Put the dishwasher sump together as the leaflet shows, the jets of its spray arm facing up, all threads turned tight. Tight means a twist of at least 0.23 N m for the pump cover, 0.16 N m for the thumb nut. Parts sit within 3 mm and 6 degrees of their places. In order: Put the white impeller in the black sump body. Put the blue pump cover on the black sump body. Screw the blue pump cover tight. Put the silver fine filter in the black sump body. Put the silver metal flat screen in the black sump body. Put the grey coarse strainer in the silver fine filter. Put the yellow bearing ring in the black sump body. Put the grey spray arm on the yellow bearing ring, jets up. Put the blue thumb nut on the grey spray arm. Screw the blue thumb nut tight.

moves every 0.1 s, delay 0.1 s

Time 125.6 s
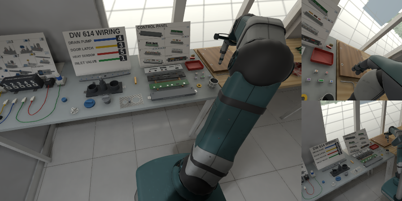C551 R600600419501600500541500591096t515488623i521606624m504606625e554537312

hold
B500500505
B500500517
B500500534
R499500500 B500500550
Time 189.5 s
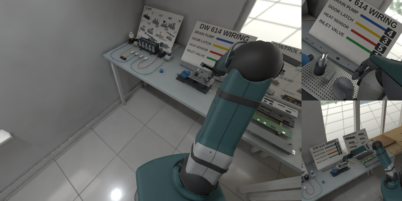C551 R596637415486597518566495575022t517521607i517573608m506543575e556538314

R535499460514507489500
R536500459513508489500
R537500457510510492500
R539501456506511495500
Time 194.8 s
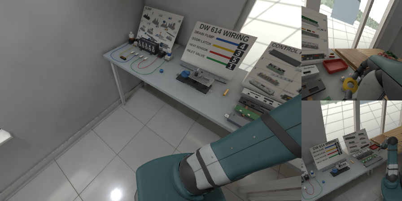C551 R674626327525589539597478488016t517525607i517567608m506543568e566533285

R461493545500489501500i500495499m500501498
R460498546500489501500m500501498
R460500546501488500500m500500498
R460500546501488500500
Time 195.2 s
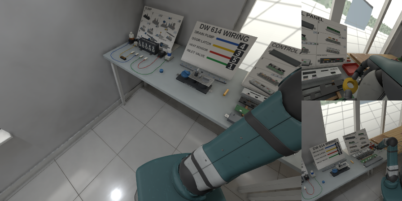C551 R658624344518589542598479504016t518525607i517567608m506545566e559530287

R459500546500488501500
R459500546500488501500
R459500546500487501500
R459501546500487500500
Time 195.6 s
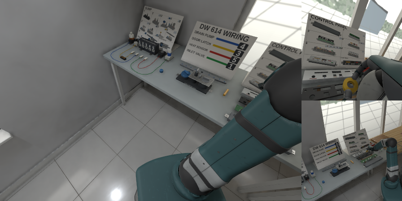C551 R641624362510589545596479521016t518525607i517567608m506544565e554530289

R459501546501487500500
R459501546501487501500
R458500546500487501500
R458500546500487501500
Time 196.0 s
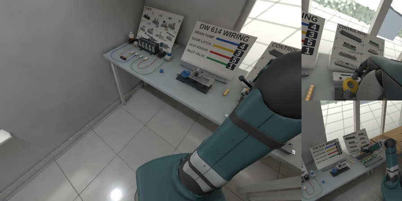C551 R625624380502589546590479537016t518525607i517567608m506544565e552530292

R458500546501488501500
R459500546501488500500
R459501546500488500500
R458501546500488501500
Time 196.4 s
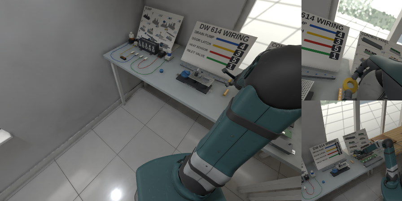C551 R611624395495589545584479551016t518525607i517567608m506544565e551531298

R458500546499489503500
R458500546497491505500
R459500546495493508500
R461501545493495509500
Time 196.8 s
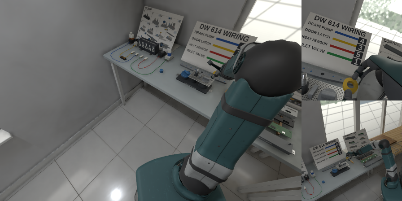C551 R594624414484590541576485563016t518525607i517567608m506544565e551534307

R463501541493496509500
R470505533495497506500
R478508523497498504500
R488507512
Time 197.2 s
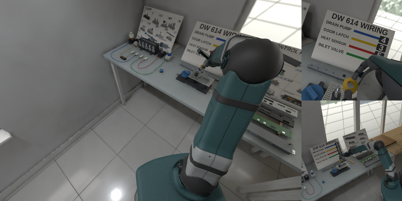C551 R581625428473591532574499568016t518525607i517567608m506544565e551538317

Rt499501499i501496498
Ri501497498m500500501
R499500500500500500500m500500502
R500501500
